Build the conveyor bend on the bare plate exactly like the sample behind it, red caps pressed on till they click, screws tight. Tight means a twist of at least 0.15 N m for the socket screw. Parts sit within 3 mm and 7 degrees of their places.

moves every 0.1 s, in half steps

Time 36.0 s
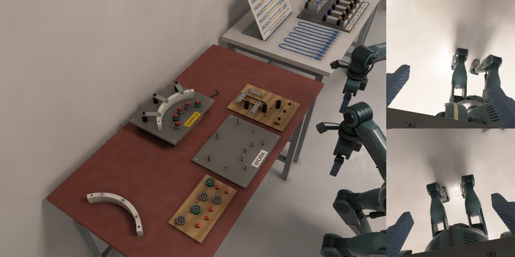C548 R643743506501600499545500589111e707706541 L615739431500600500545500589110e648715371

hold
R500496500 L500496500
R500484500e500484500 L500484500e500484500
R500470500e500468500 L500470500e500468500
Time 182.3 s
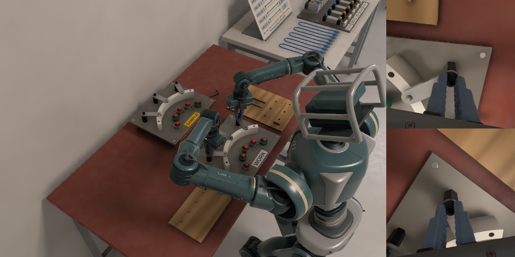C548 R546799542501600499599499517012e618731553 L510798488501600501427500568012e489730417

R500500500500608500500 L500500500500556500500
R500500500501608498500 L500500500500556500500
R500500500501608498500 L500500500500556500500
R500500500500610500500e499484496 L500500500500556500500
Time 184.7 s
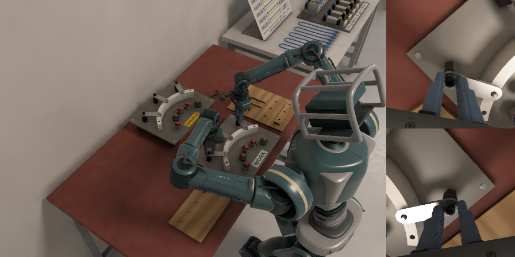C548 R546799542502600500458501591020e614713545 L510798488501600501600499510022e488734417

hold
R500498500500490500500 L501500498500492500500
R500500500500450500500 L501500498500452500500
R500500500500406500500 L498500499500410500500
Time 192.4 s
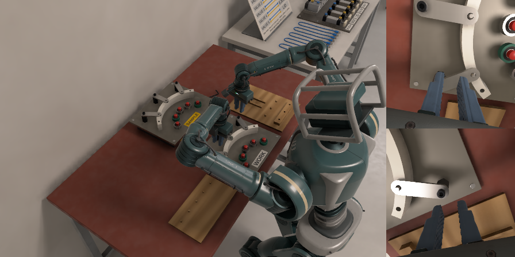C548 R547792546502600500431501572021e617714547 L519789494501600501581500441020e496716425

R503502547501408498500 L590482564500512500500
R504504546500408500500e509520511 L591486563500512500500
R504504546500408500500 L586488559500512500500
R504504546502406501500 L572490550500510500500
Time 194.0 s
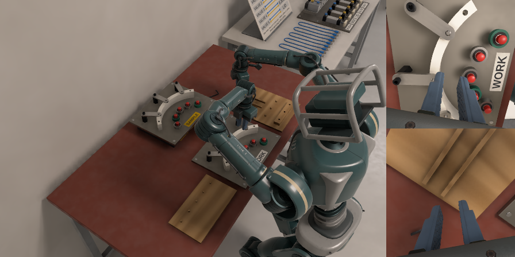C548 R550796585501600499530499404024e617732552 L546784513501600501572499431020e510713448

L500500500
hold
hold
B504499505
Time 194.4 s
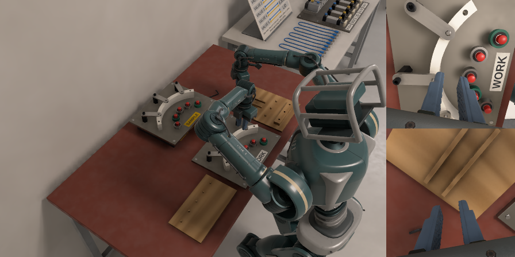C548 R550796585501600499531499405024e616733552 L545784513501600501573500431020e510713448

B516495518
R497502501 B531491534
B542489545
B544489547
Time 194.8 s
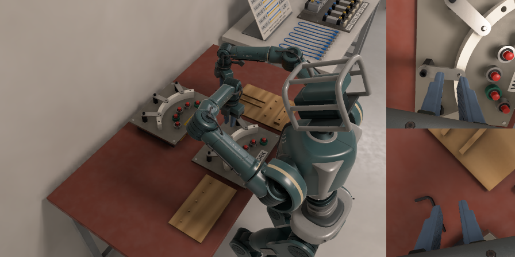C548 R526796590501600499541499409024e600733563 L530784518501600501580499439020e503713449

B538490540
B524493526
hold
hold
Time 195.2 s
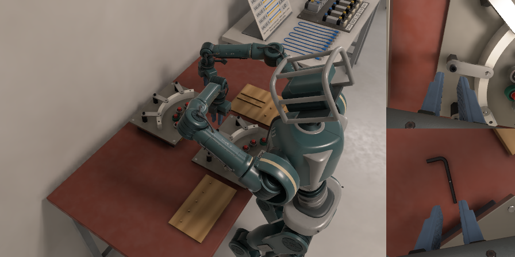C548 R512796592502600499547499412024e582733571 L520784520502600501583499445020e496713450

hold
hold
hold
hold
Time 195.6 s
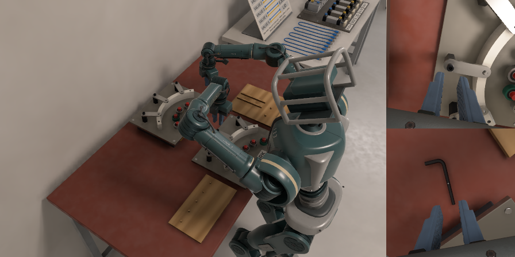C548 R513796592501600500547499412024e583733571 L520784520501600501583499444020e497713450

hold
R500516500 L500516500500506500500
R500534500 L498532499500510500500
R500544500 L498536499500510500500
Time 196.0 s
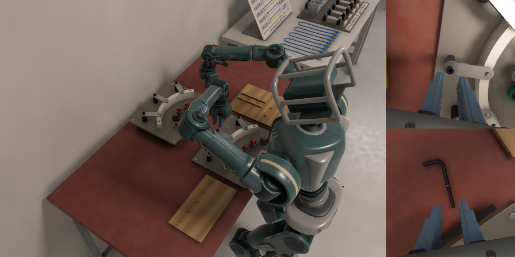C548 R513799592501600499547499412024e583734571 L520787520501600501581499441020e496715450

R500546500 L500530500500510500500
R500542500 L500518500
R500534500
R500518500
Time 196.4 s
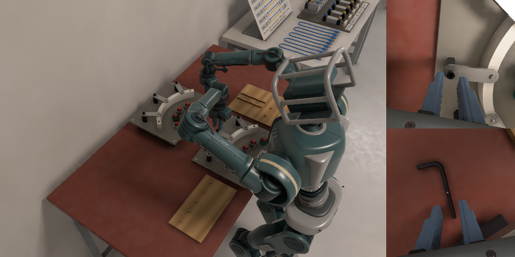C548 R513809592501600500547499412024e582739571 L520792520501600501578499438020e496717451

R500506500
hold
hold
R500512500 L500512500
R500522500 L500522500500502500500
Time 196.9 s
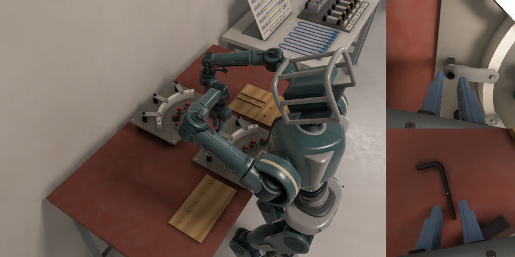C548 R513810592501600500547499412024e582740571 L520793520501600501578500438020e496718451

R499526502 L500526500
R499522502 L500524500
hold
R501504498
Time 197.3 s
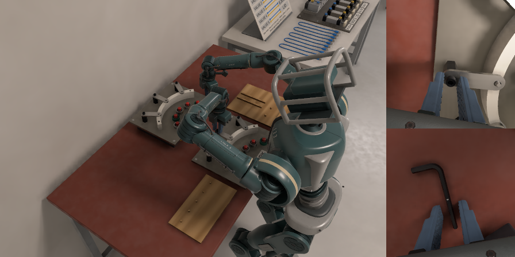C548 R513815592501600500547499412024e582742571 L520797519501600501578499437020e495720452

L500500500
R500500500500502500476 L500500500499500502480
hold
hold
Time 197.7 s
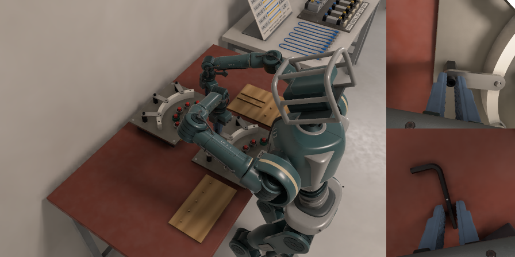C548 R513815592501600500546499411013e582742571 L520797519500600500578500437013e495720452

L500500500
hold
hold
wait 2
R500474500 L500500500500546500500
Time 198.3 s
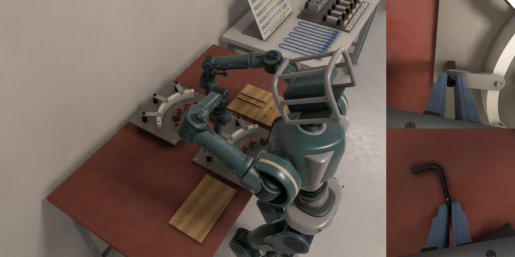C548 R513815592501600500546499411006e582742571 L520797519500600500578500437012e495720452

R500446500 L500500500500592500500
R501418498 L500500500501606498500
R506402494495506502500 L500500500501606498500
R517396482487520506500 L500500500500610500500
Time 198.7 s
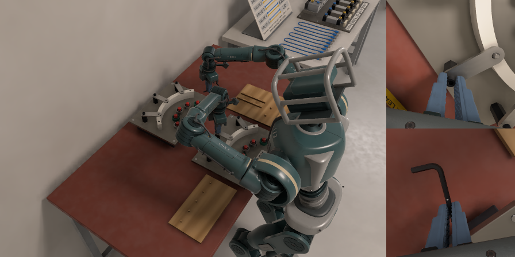C548 R513798591500600498545498411006e584734572 L520797519501600501515501401012e493724452

R529404470477536511500 L502500501500610500500
R546424452463554515500e592470533 L502500501500610500500
R561444438451568515500e618488538 L502500501500608500500
R567454432441574512500e626506534 L502500501500610500500
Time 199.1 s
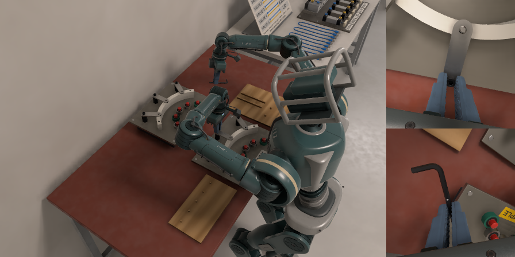C548 R522781582485596477509478403006e604728579 L520797519501600501437501422012e492728451

R567456432436572508500 L502500501500610500500
R562460437436564501500 L502500501500608500500
R557464443440556496500 L502500501500610500500
R541472459453538497500 L502500501501610498500
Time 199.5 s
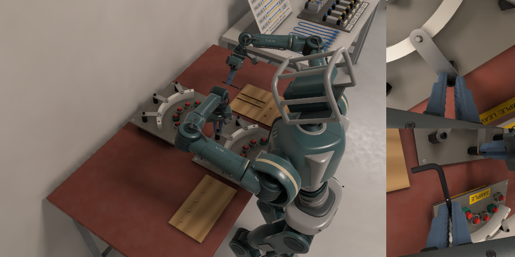C548 R535772568464579450466439429006e629732582 L520798519500600500400500495012e491731451

R528482474467524497500 L502500501501608498500
R513492487482512496500 L502500501500608500500
R504498495 L502500501500610500500
L502500501498608499500
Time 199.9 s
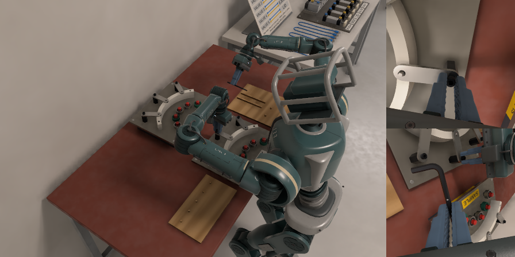C548 R539769564459571442458430443006e635734582 L520798519501600501428500570012e491734451

L500500500498610499500
L500500500500610500500e500502500
L502500501501608498500
L502500501500610500500
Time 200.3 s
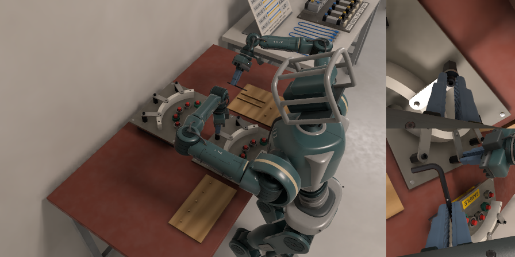C548 R539770564459571442458430443006e635735582 L520798519501600500503499600012e490735451

L502500501500610500500
L502500501500610500500
L502500501498608499500
L502500501498610499500
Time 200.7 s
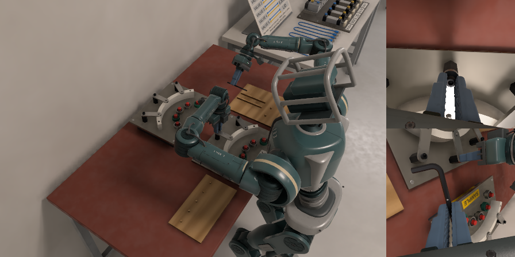C548 R539770564459571442458430443006e635735582 L520798519500600501569499573012e490737451

L502500501500610500500
L502500501500608500500
L502500501500600500500
L502500501500564500500
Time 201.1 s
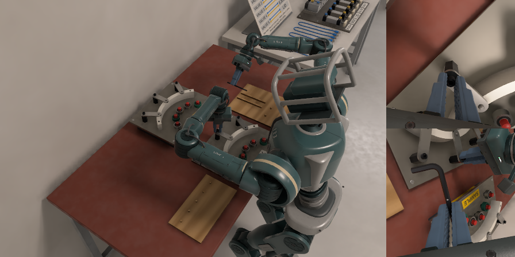C548 R539770564459571442458430443006e635735582 L520798519500600501600500491012e490739451

L502500501500522500510
L502500501500504500507
hold
hold
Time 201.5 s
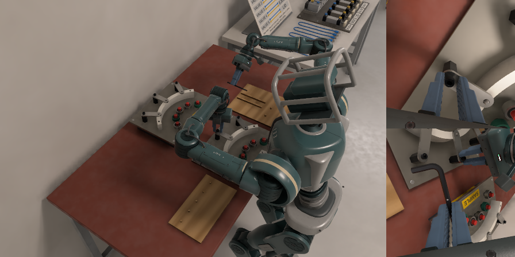C548 R539770564459571442458430443006e635735582 L520798519500600501598500480019e490739451

L498500499500490500500
L500500500500450500500
L500500500500406500500e502486501
L500500500500386500500
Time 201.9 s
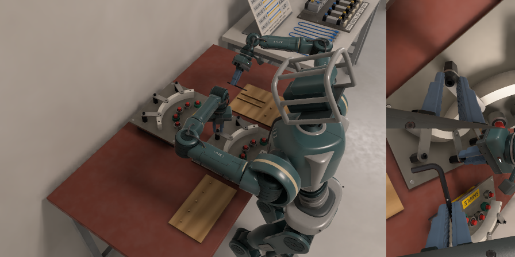C548 R539770564459571442458430443006e635735582 L520798519500600500599499517019e490738451

L499498502500382500500
L500500500500384500500
L500500500502380501500
L500500500502380501500
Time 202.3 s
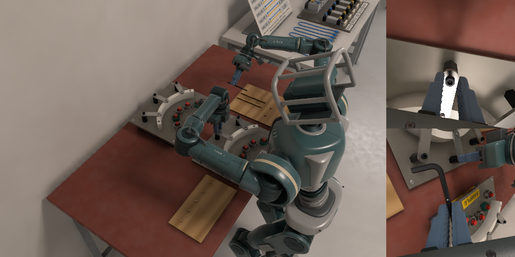C548 R539770564459571442458430443006e635735582 L520798519500600500548499588019e490736451

L498500499500382500500
L498500499501382498500
L500500500500382500500e501486498
L500500500500384500500
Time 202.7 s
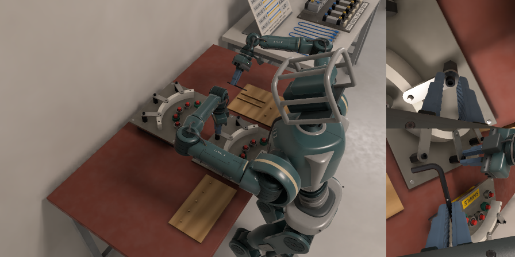C548 R539769564459571442458430443006e635734582 L520798519501600500461500592019e491734451

L502500501500384500500
L500500500500382500500
L500500500500384500500
L500500500500384500500
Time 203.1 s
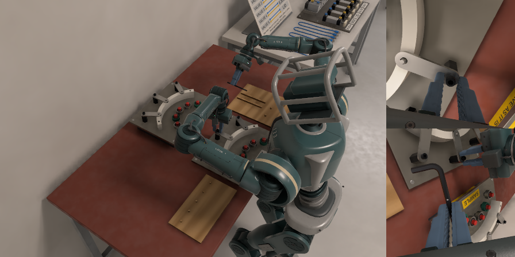C548 R539770564459571442458430443006e635734582 L520798519501600500404501528019e491732451

L500500500500380500500e504480499
L500500500500382500500
L500500500500382500500
L500500500499384502500
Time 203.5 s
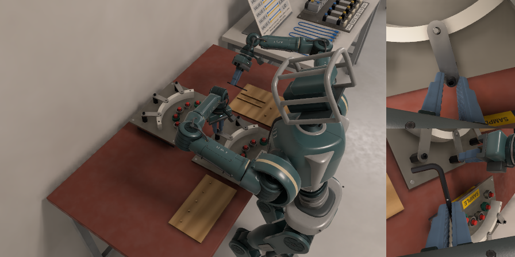C548 R539770564459571442458430443006e635735582 L520798520501600501419502442019e492729451

L500500500500384500500
L500500500500382500500
L498500499500380500500
L500500500500382500500
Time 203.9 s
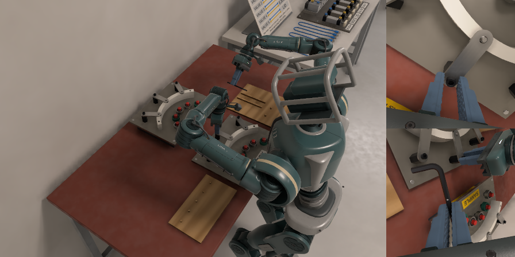C548 R539770564459571442458430443006e635735582 L520798520501600501494501400019e493726451

L501500498500384500500
L500500500499382502500e511472504
L500500500500390500500
L500498500500432500500
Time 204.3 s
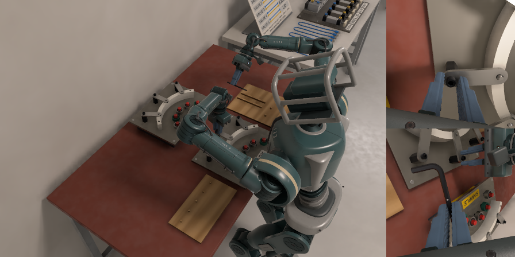C548 R539769564459571442458430443006e635734582 L520798520500600501572500431019e495721452

L501500498500476500481
L500500500
hold
hold
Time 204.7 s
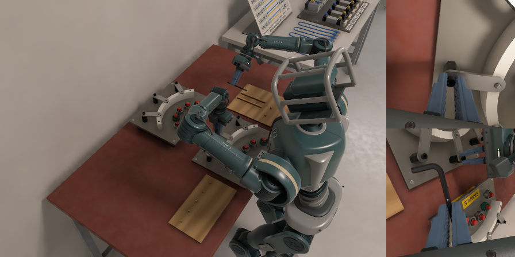C548 R539770564459571442458430443006e635734582 L520798519500600501579500439012e495720452

hold
hold
L500500500500546500500
L500500500500592500500
L500500500498608499500
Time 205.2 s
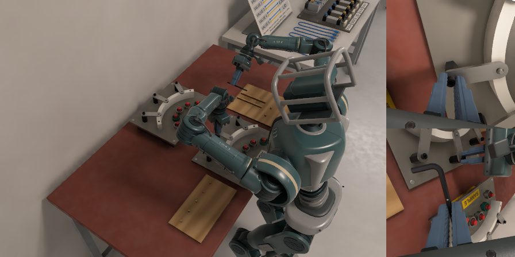C548 R539770564459571442458430443006e635734582 L520798519501600501546501411012e494722452

L500500500498610499500
L502500501500610500500
L502500501500610500500
L502500501500610500500
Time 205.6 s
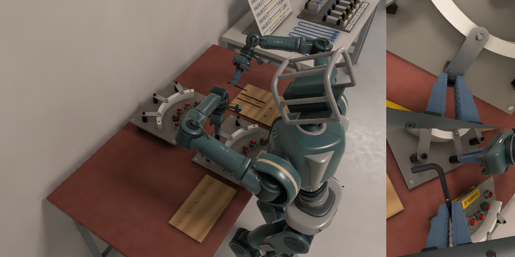C548 R539770564459571442458430443006e635734582 L520798519500600501464501407012e493726452

L502500501501610498500
L502500501501608498500
L502500501500610500500
L502500501500610500500
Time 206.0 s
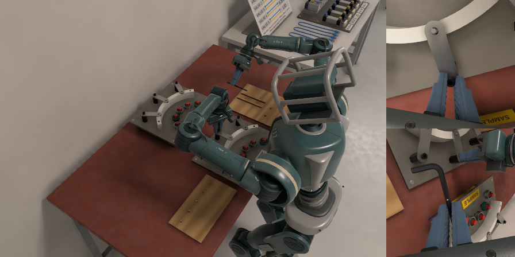C548 R539770564459571443458430443006e635734582 L520798519501600501407501463012e491730451

L502500501500610500500
L502500501500610500500
L502500501500610500500
L502500501498608499500
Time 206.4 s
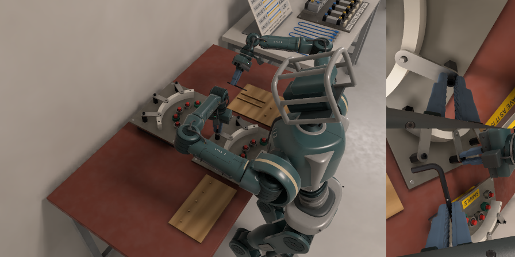C548 R539770564459571442458430443006e635734582 L520798519500600501410500544012e491733451

L502500501498612499500e500504500
L502500501501610498500
L502500501501610498500
L500500500500610500500
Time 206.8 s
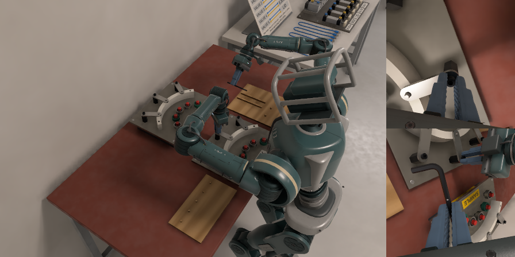C548 R539770564459571442458430443006e635735582 L520798519501600501473500596012e491734451

L500500500500610500500
L502500501500608500500
L502500501500608500500
L502500501500610500500
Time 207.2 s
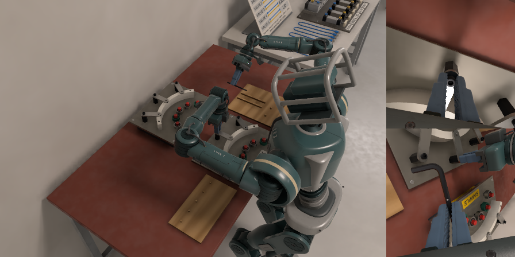C548 R539770564459571443458430443006e635735582 L520798519501600501552499585012e490737451

L500500500500610500500
L500500500500610500500
L502500501500610500500
L502500501499610502500
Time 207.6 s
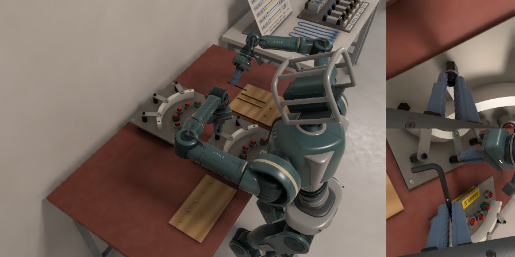C548 R539770564459571442458430443006e635735582 L520798519501600501598499518012e490739450

L501500503499604502500e501500503
L502500501500564500500
L502500501500522500510
L502500501500502500508
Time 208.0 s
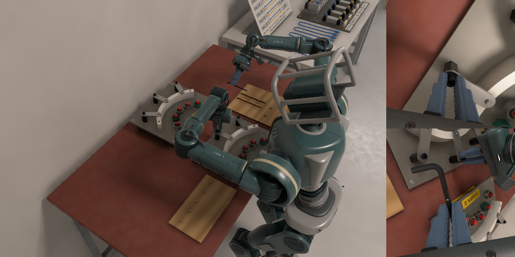C548 R539770564459571443458430443006e635734582 L520798519500600501598500480016e490739451

hold
hold
L498500499500492500500
L500500500500450500500
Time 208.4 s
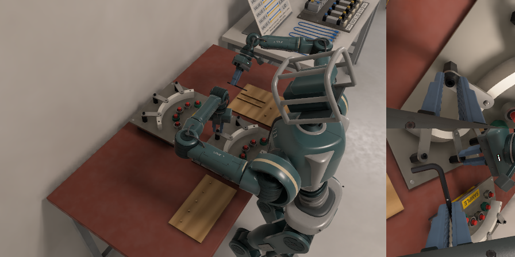C548 R539770564459571442458430443006e635734582 L520798519500600501599500487020e490739451

L500500500500406500500
L500500500500388500500
L500500500501382498500e502486501
L500500500501382498500
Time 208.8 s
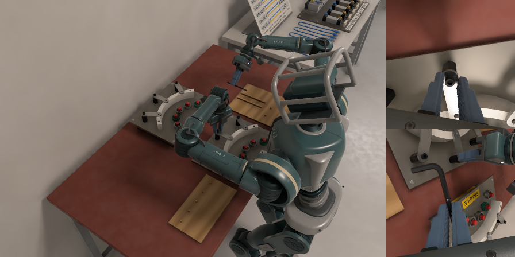C548 R539770564459571442458430443006e635734582 L520798519501600501582499557020e490737451

L500498500500382500500
L500498500500382500500
L500500500500380500500
L498500499500382500500
